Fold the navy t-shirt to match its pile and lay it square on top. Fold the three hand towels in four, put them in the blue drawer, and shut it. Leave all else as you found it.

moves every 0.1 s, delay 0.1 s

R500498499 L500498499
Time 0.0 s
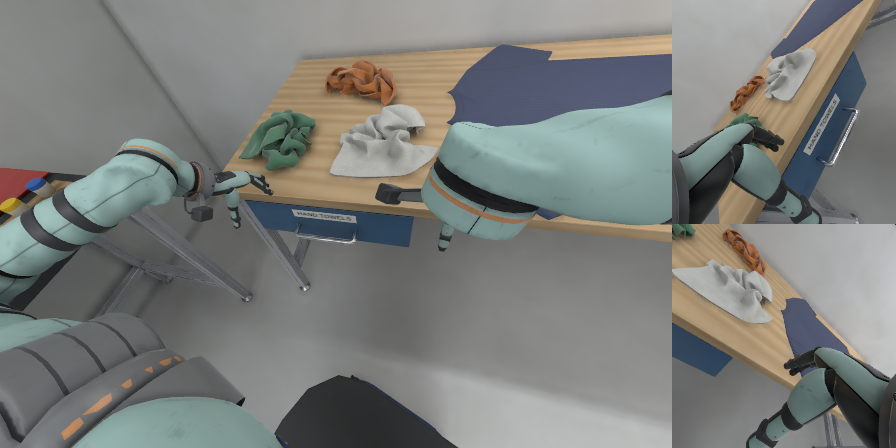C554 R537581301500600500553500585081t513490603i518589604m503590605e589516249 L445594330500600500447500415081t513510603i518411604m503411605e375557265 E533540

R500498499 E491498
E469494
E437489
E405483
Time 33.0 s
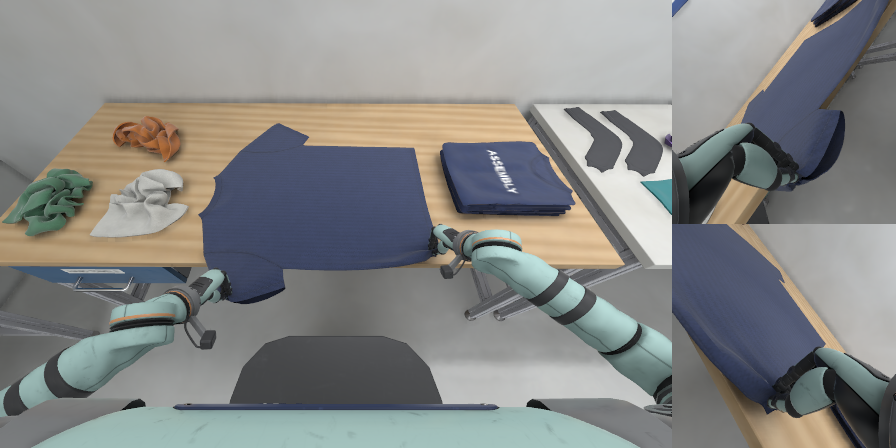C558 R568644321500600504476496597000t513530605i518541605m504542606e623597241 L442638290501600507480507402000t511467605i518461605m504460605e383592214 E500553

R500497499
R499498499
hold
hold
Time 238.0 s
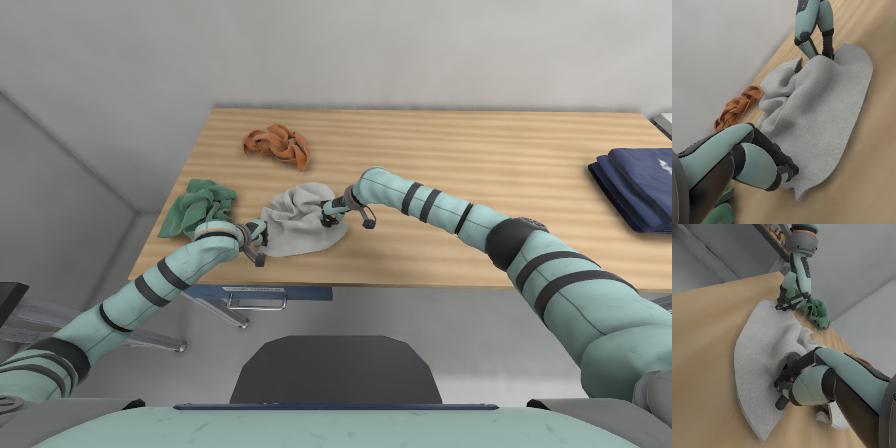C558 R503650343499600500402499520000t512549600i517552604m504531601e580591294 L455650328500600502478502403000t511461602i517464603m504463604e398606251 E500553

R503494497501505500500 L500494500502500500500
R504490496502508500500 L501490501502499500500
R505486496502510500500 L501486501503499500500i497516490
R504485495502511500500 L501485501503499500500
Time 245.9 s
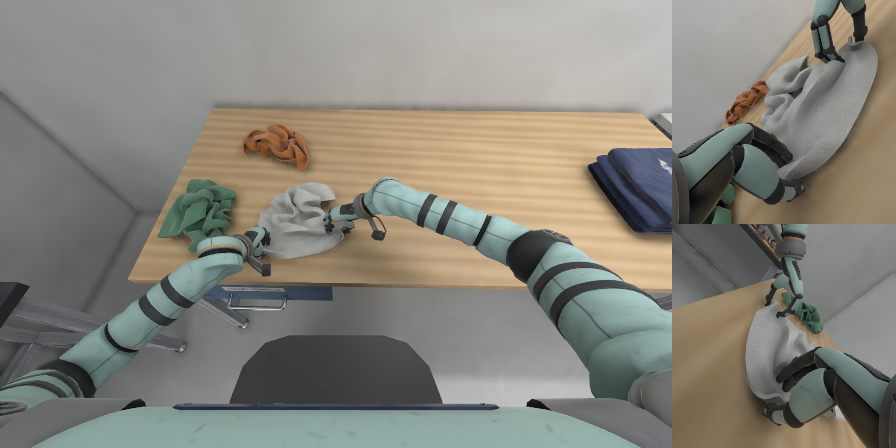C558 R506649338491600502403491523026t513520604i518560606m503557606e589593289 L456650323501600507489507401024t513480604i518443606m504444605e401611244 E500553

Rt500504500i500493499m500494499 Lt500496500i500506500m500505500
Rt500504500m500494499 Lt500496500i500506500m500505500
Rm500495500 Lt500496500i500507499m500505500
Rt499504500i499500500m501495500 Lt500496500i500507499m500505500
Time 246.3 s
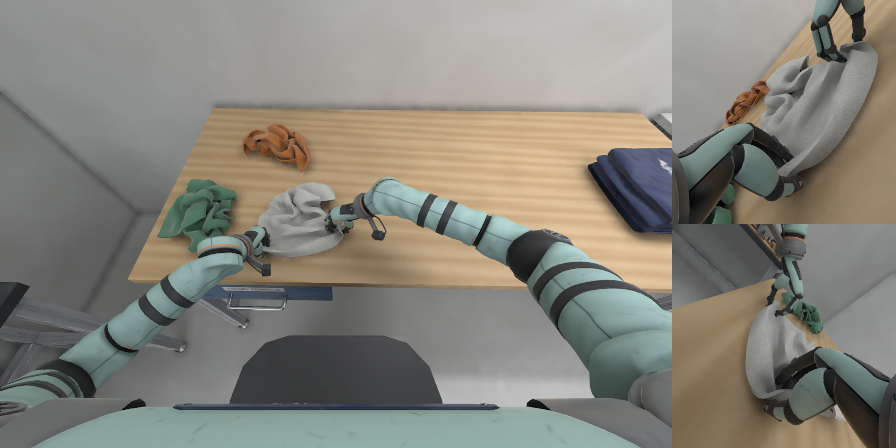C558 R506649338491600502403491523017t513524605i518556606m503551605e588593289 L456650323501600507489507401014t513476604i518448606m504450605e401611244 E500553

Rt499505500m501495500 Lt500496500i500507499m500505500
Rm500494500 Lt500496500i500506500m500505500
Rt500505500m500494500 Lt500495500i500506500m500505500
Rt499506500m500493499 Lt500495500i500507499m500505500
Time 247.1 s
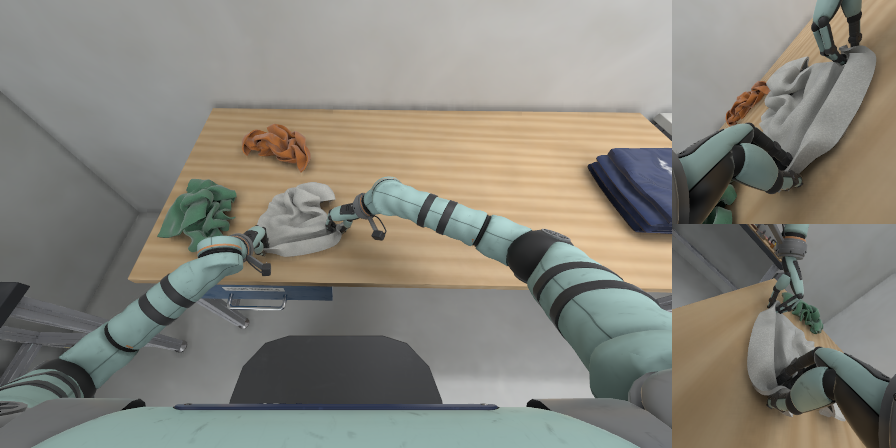C558 R506649338491600502403491523009t513530606i518557606m503546607e588593289 L456650323500600507489507401004t513473606i518457606m504456606e401611244 E500553

Rt500511496i500493498m501493497 Lt501484495i499510496
Rt501513495i500491498m501492497
hold
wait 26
R502497498500503500500t500515494i499492498m500492496 L499497500t501481494i498510496m500507497
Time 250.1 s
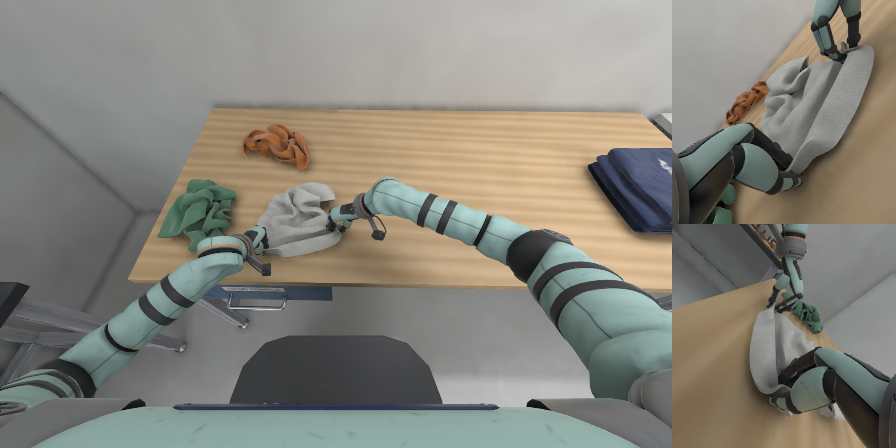C558 R506649338491600503403491523005t514532605i518554605m504545606e588593289 L456650323500600507489507401003t513473606i519458605m504457606e401611244 E500553

R503493498500506501500t500516494 L499492501501500500500i498511496
R503487497500509501500 L500486502502500499500t501480493
R504481496501512501500 L502481503502500499500i498511495m501507496
R506479497501514502500 L502479503503500500500
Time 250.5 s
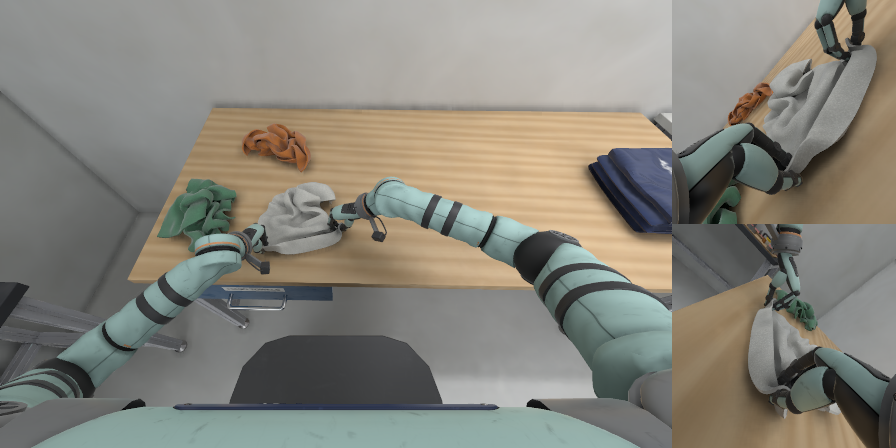C558 R507646337491599503405490531002t513534605i517552605m503545606e592592288 L456647324501600508489508401003t513473606i520458605m503457607e401610244 E500553

R507478497500514502500 L503478503503500500500
R507478497500513501500 L503478504503500500500
R506479498501513502500 L502477505503500500500i494510496m500508496
R507478498502513502500 L502477506503500500500
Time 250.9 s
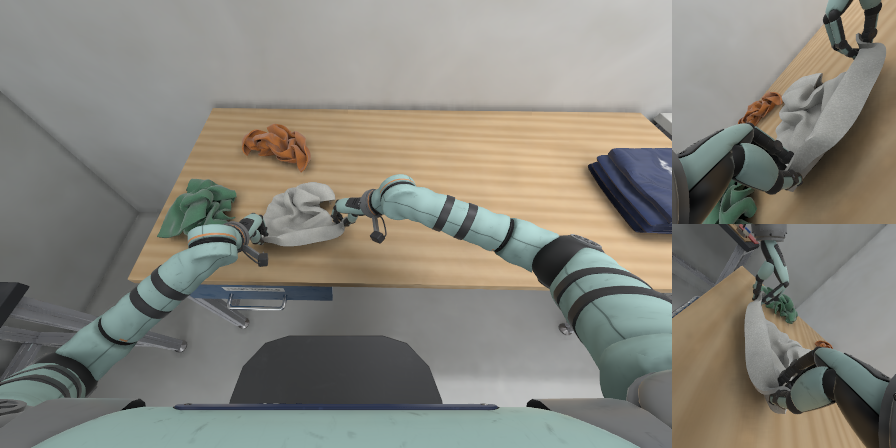C558 R510637336489599506414488550002t513534605i517552605m502545606e597591286 L457638326501599512489512401002t514472606i522459605m504456607e401610246 E500553

R508477498503513502500 L503476506504500499500e499496511
R510475498503513503500 L504476506505501499500i498512495
R511475498504513503500 L504475506505502500500
R511475498504512503500i500494498 L505474507505501500500
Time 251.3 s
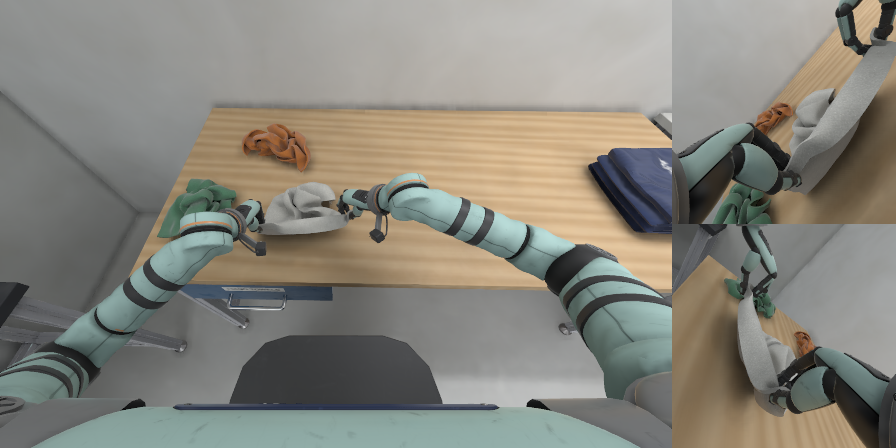C558 R513627336487598512427482565001t513535605i517552605m502545606e601593282 L458627329503598518489518402002t512472605i517458605m503457607e401608250 E500553

R512474498504512503500 L506474507505501499500
R512474499504513503500 L506474508505501499500
R512474498504513503500 L506473508505501500500
R511474498504512503500 L506473507505502499500
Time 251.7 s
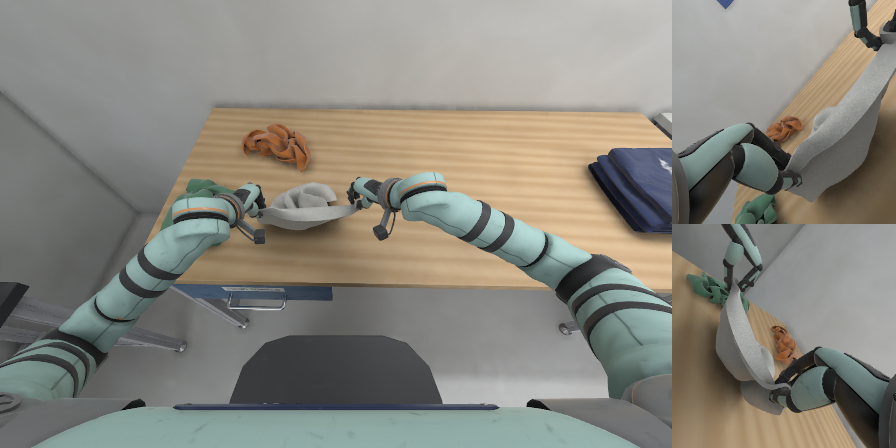C558 R518616336486597521442475577000t514536604i517550604m502545606e604594278 L460617333504597525487525404002t513472605i519458605m503457607e402607256 E500553

R510474498504512503500 L506473506505502499500
R509473498504511503500 L506473505505501499500
R509473498505511502500t500512495 L506473505506501499500
R508473499505509502500 L506473504506501500500
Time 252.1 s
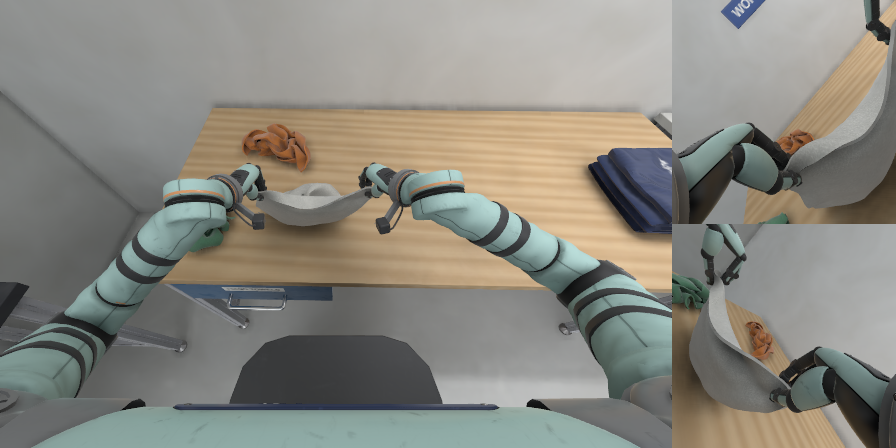C558 R523605336485594529458467585000t514537604i517550604m502545606e605595277 L463605336505595532486532406002t513472605i519458605m503456607e404605262 E500553

R507472501504507501500 L506472504505501500500e503491516
R507472502504506501500 L506472504504501499500
R507473503505506501500 L505472503504501499500
R507473503505506501500 L506473502505501499500
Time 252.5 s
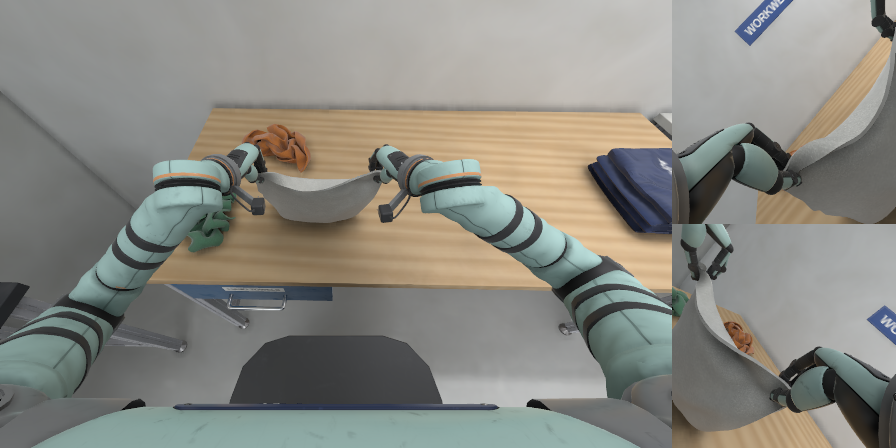C558 R526593337487592537469461587000t514537604i517550604m502545606e604594279 L466593339507592539484539409002t513472605i519458605m503456607e406602269 E500553

R507473504504506501500 L506473502505501499500
R506473504504505501500e497490511 L506472502505501499500
R505472503505505501500e497489511 L505471502505501499500
R505472503505506501500 L505472502505501499500
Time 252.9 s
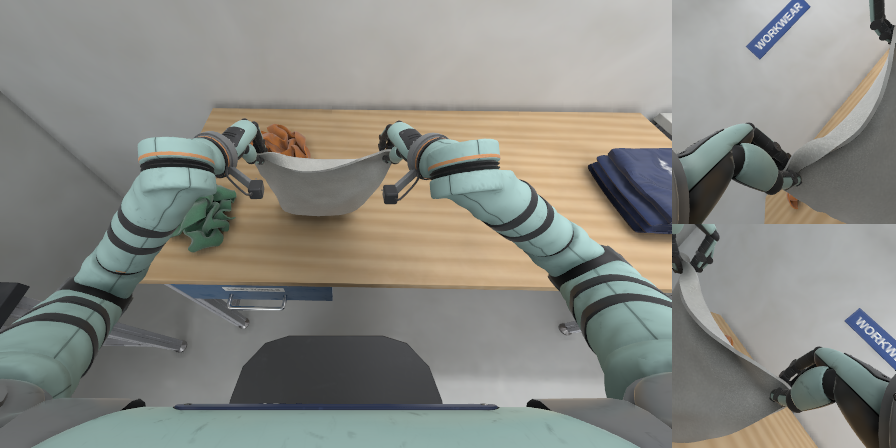C558 R529582339489589544477455586000t514537604i517550604m502545606e602590283 L468582341509589545484546413002t513472605i519458605m503456607e408599275 E500553

R506472503504505501500 L505472502505500499500
R505472502504503501500 L505472502505500499500
R505472501505502501500 L505472501505500499500
R505471501506502501500 L505472501505500499500
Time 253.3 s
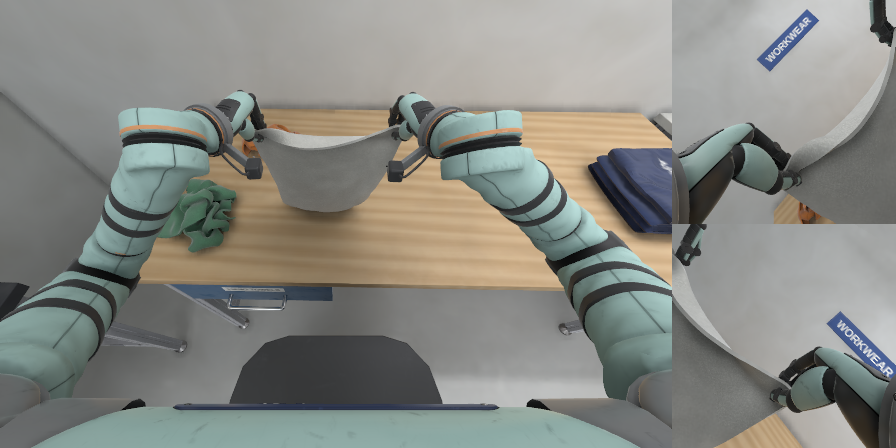C558 R532570341490586550484449584000t514537604i517550604m502545607e600586287 L471570342510585551484552416002t513472605i519458605m503456607e411595282 E500553

R505471501506501501500 L505471501505500499500
R505472501505501501500 L504471501505500499500
R504472501505502501500 L504472501505500499500
R503477500504501501500 L504477500504500499500
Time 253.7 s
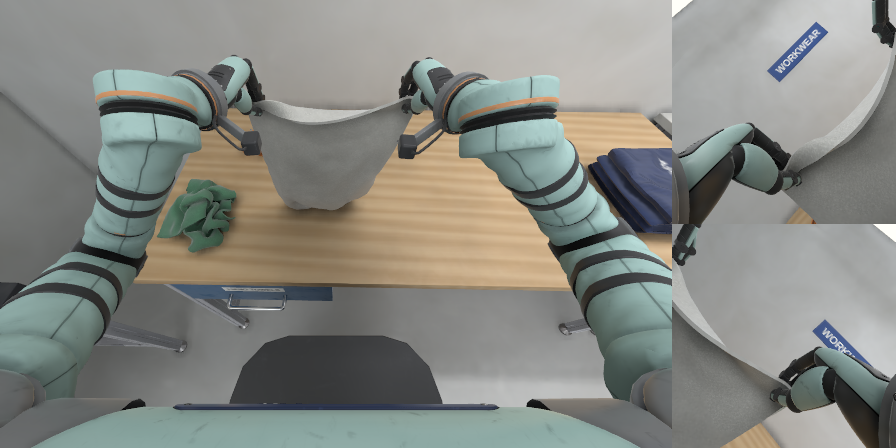C558 R534558342490581557486442580000t514537604i517550604m502545607e600581291 L473558344511581557485558420002t513472605i519458605m503456607e415589289 E500553

R502484500503501500500 L503484499503500500500
R501491499 L501491499502500500500
hold
hold
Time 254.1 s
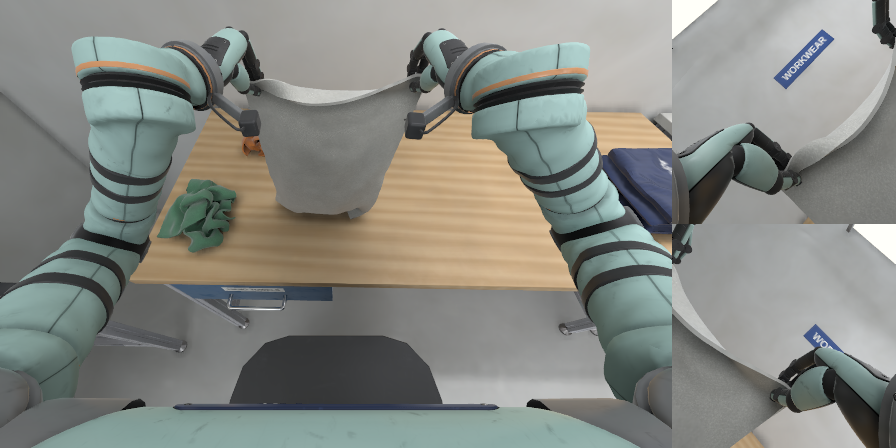C558 R535551343491579561488438578000t514537604i517550604m502545607e599578293 L474551344512579560485561423002t513472605i519458605m503456607e417586292 E500553

hold
hold
R500498499
hold
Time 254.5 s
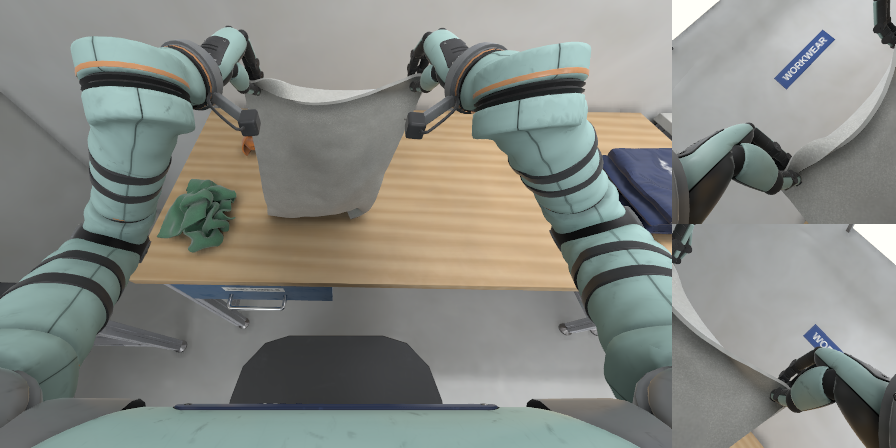C558 R535551343491579561488438578000t514537604i517550604m502545607e599578293 L474551344512579561485562423002t513472605i519458605m503456607e417586292 E500553

hold
hold
hold
hold
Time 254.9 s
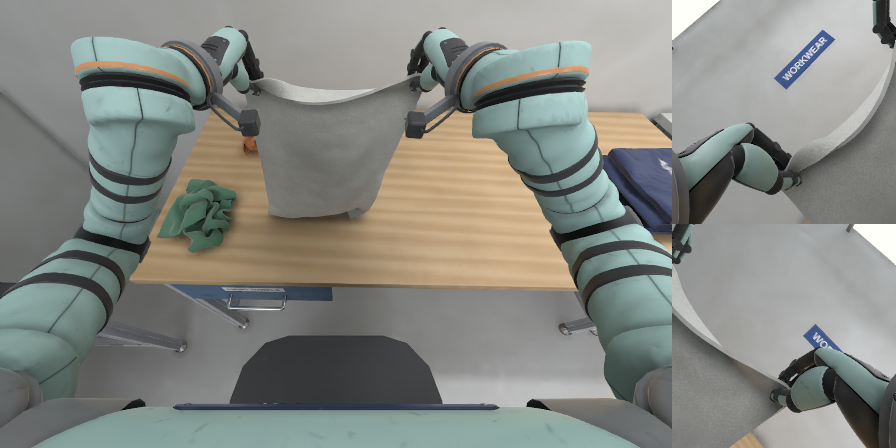C558 R535550343491579561488438578000t514537604i517550604m502545607e599578293 L474551344512579561485562423002t513472605i519458605m503456607e417586292 E500553

hold
hold
hold
hold
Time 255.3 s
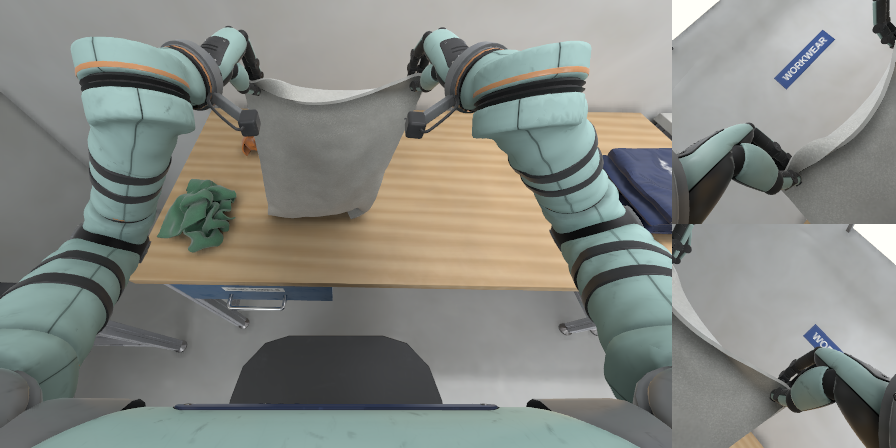C558 R535550343491579561488438578000t514537604i517550604m502545607e599578293 L474551344512579561485562423002t513472605i519458605m503456607e417586292 E500553

hold
hold
hold
hold
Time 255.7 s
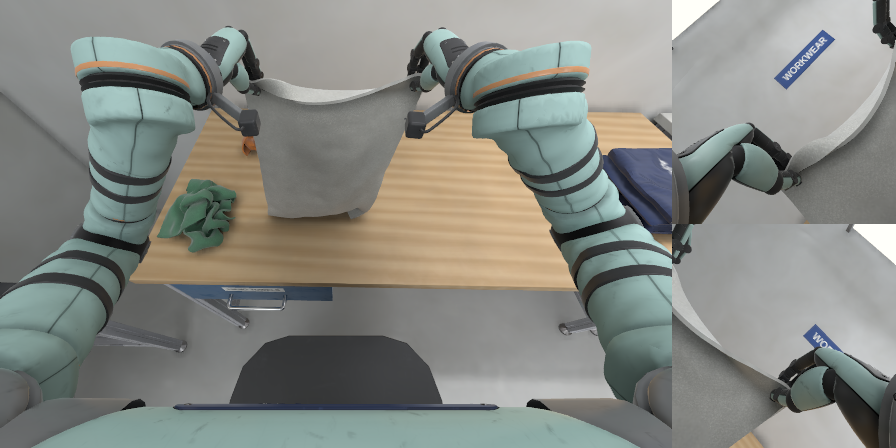C558 R535550343491579561488438578000t514537604i517550604m502545607e599578293 L474551344512579561485562423002t513472605i519458605m503456607e417586292 E500553

hold
hold
hold
R500497498 L500496498
R500492498e499496498 L500491498e500493499
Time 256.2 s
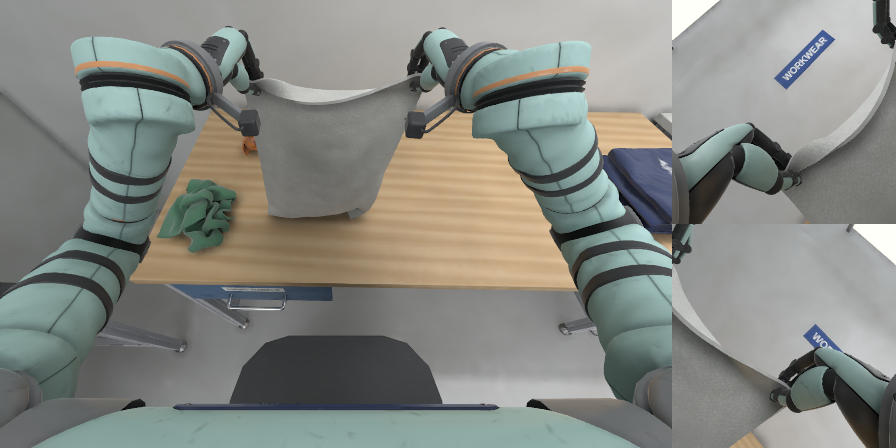C558 R535550343491579561488438578000t514537604i517550604m502545607e599578293 L474551344512579561485562423002t513472605i519458605m503456607e417586292 E500553

R500484498e496491496 L500484498e501487496
R499477497e494486495 L500477497e503482494
R499473497e492484496 L500473497e505479496
R500471498501500500500e492482497 L500471498e506478497
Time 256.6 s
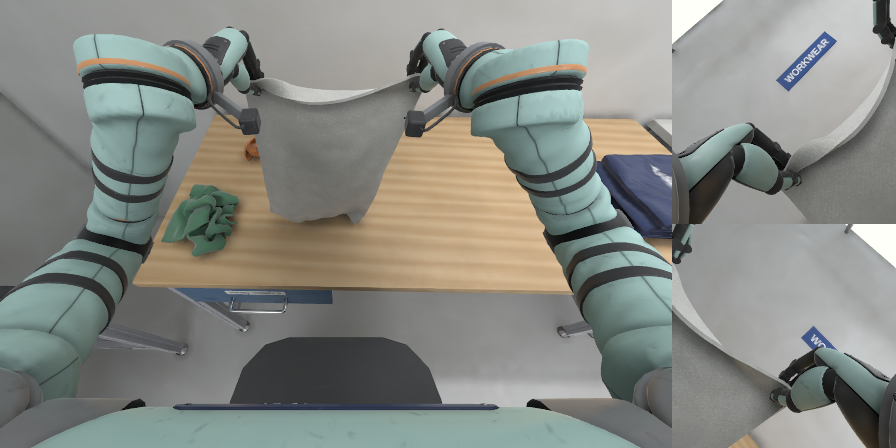C557 R535550345491579561488438578000t514537604i517550604m502545607e597579294 L474550346512579561485562423002t513472605i519458605m503456607e418586293 E500553

R500476499e495484495 L500476499e504481496
R500479500e495485495 L500479500e502482495
R500479500e494485496 L500479500e503482495
R500479499e494485496 L500480499e503483495
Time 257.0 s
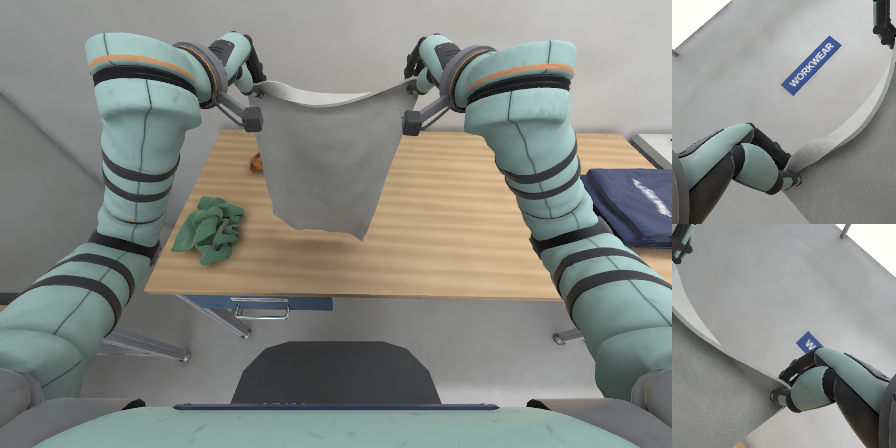C555 R535549348491578562488438577000t514537604i517550604m502545607e594582296 L474549349512579561485562423002t513472605i519458605m503456607e420587295 E500553

R500480498500500500500e494486496 L500480498e503484495
R500481498e492488496 L500480498e505485495
R500484499e492491494 L500484499e505487494
R500491500e492498494 L500491500e504494493
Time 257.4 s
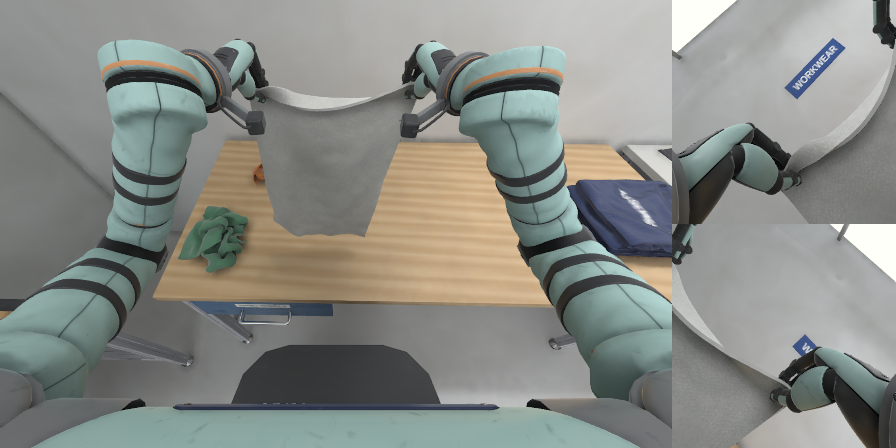C554 R535550350491578561488438578000t514537604i517550604m502545607e591585296 L474550352512579561485562423002t513472605i519458605m503456607e422589296 E500553

Re493503496 L500497499e504500496
hold
R500499499
R500498499500500500500
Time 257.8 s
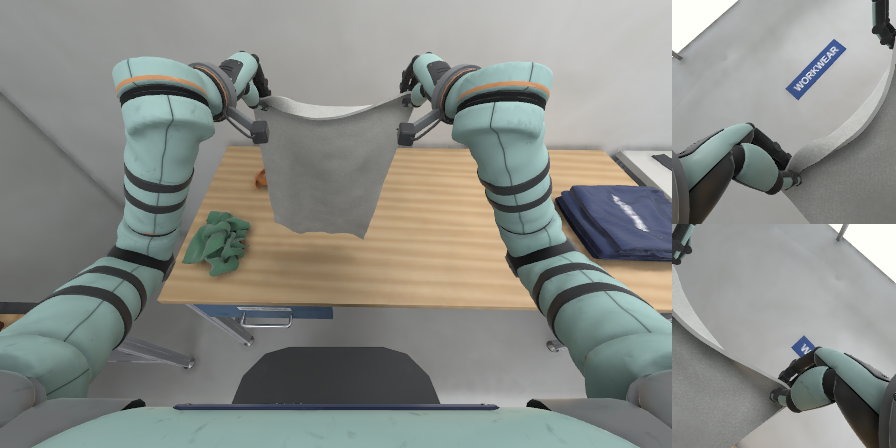C554 R535553352491579561488438578000t514537604i517550604m502545607e588590295 L474553353512579560485562423002t513472605i519458605m503456607e424592294 E500553

R500497498
hold
hold
hold
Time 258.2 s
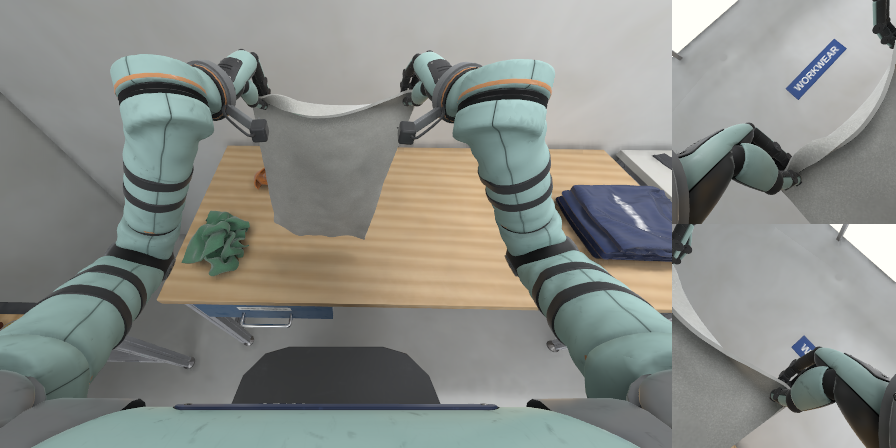C554 R535553351491579561488438578000t514537604i517550604m502545607e588590295 L474553352512579560485562423002t513472605i519458605m503456607e424592294 E500553

L500498499
hold
hold
hold
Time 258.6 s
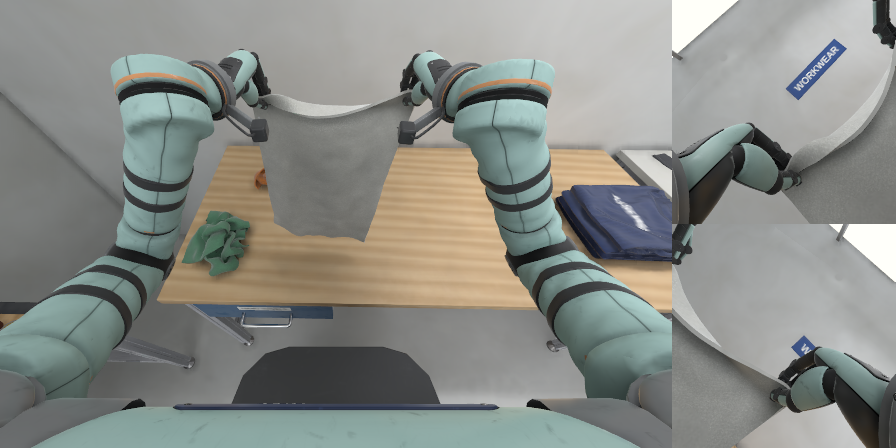C554 R535553351491579561488438578000t514537604i517550604m502545607e588590295 L474553353512579561485562423002t513472605i519458605m503456607e424592295 E500553

hold
hold
B500497500
B499490500
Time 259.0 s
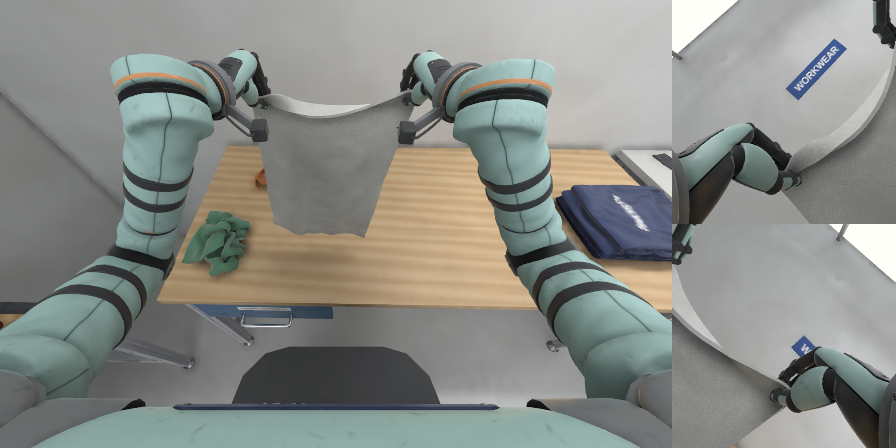C554 R535553351491579561488438578000t514537604i517550604m502545607e588589295 L474553352512579561485562423002t513472605i519458605m503456607e424592294 E500553

B499482500
B499474499
B498467499
B498460499
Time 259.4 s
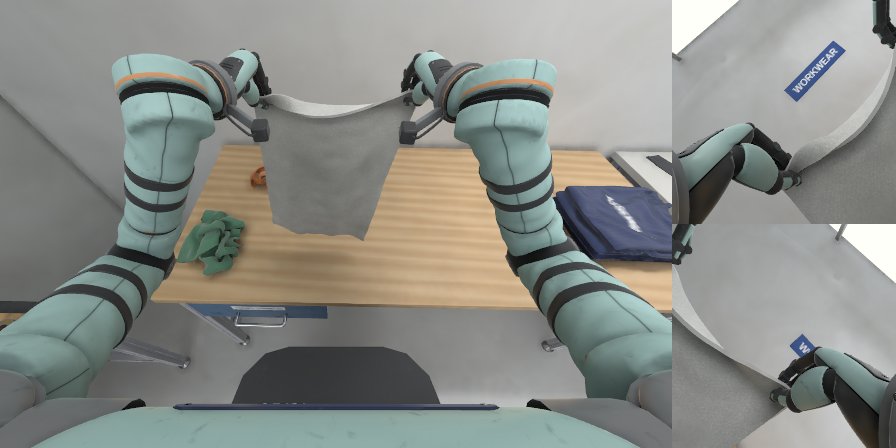C554 R536553351491579561487438578000t514537604i517550604m502545607e591590295 L475553352512579561485562423002t513472605i519458605m503456607e426592295 E500553

B498454499
B497449499
B497444499
B497439498
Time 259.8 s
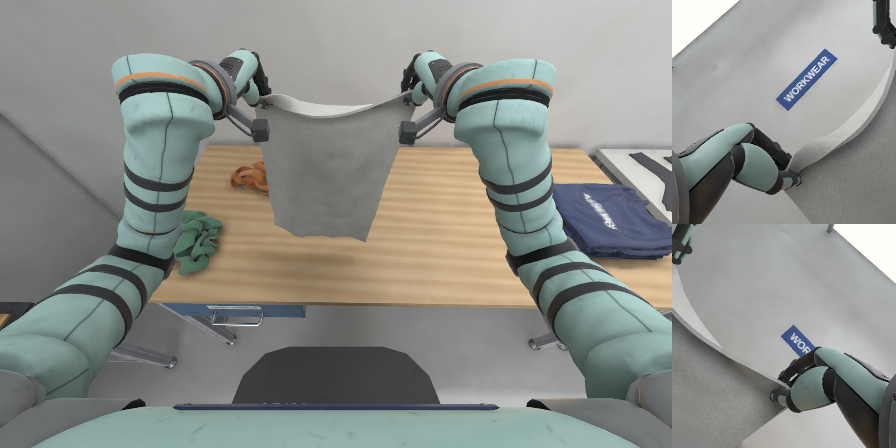C554 R535553351491579561488438578000t514537604i517550604m502545607e589590295 L474553352512579560485562423002t513472605i519458605m503456607e424592294 E500553

B496435498
B496432498
B497431498
B497430499
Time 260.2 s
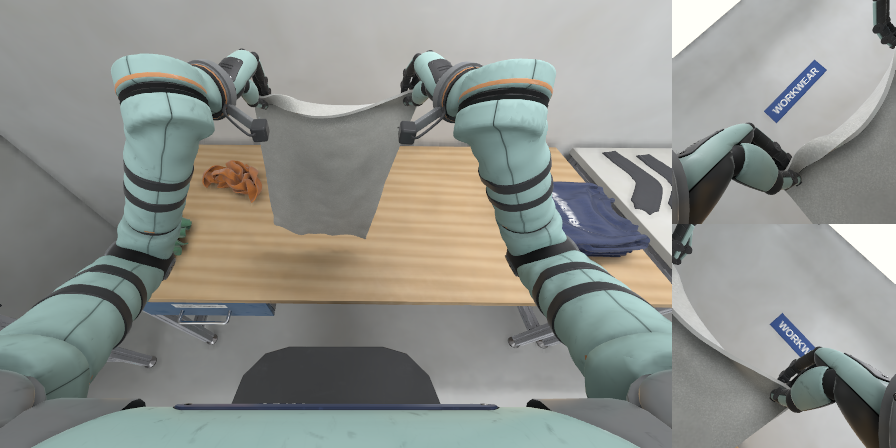C554 R535553351491579561488438578000t514537604i517550604m502545607e589590295 L474553352512579561485562423002t513472605i519458605m503456607e424592295 E500553

B496430499
B496431498
B496433498
B497436499
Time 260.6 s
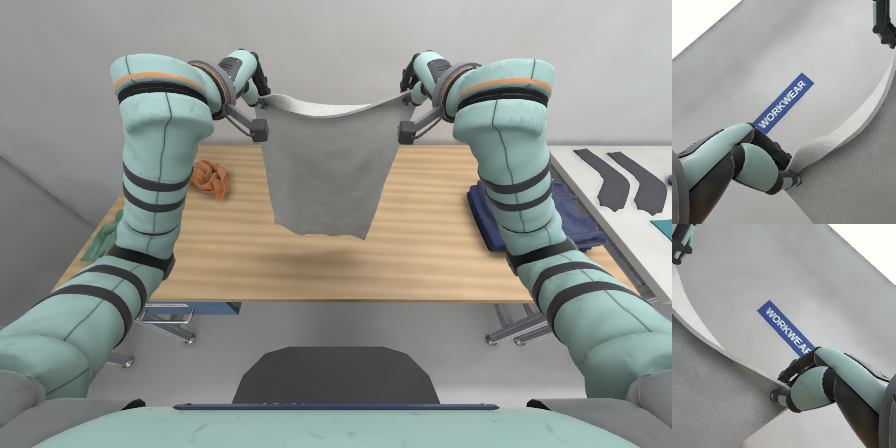C554 R535553351491579561488438578000t514537604i517550604m502545607e588589295 L474553352512579560485562423002t513472605i519458605m503456607e423592294 E500553

B497439499
B497443498
B497449498
B497454499
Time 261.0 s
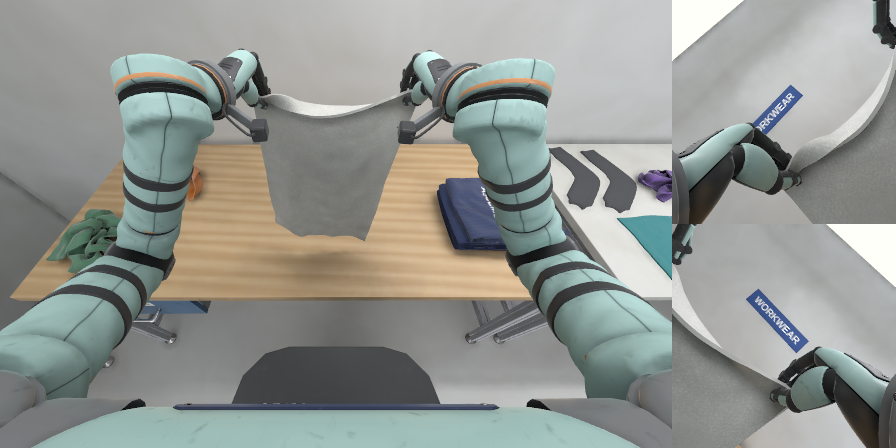C554 R535553351490579561488438578000t514537604i517550604m502545607e587589295 L474553353512579561485562423002t513472605i519458605m503456607e423592295 E500553

B498460499
B499467499
B499475500
B499482500
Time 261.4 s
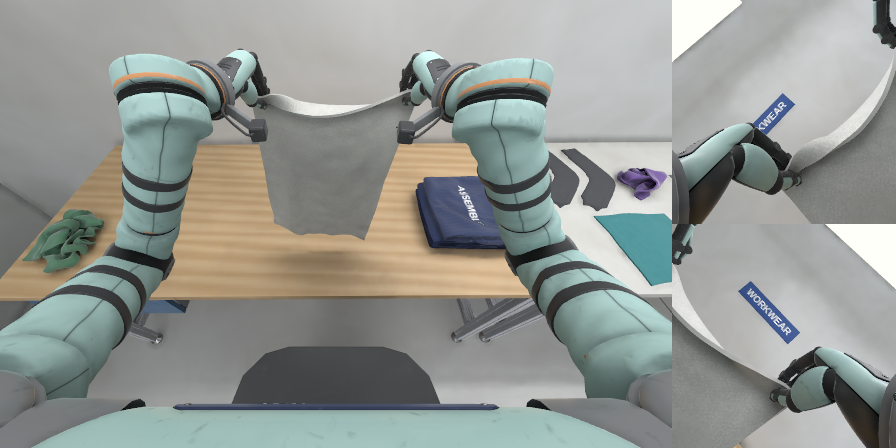C554 R534553351490579561488438578000t514537604i517550604m502545607e586589296 L473553353512579561485562423002t513472605i519458605m503456607e422592295 E500553

B499490500
hold
hold
hold
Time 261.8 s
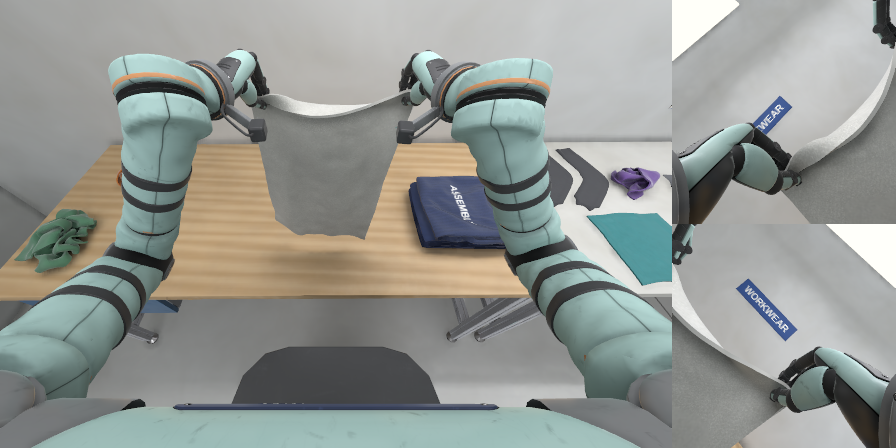C554 R534553351490579561488438578000t514537604i517550604m502545607e586589295 L473553352512579561485562423002t513472605i519458605m503456607e422592294 E500553

hold
hold
hold
hold
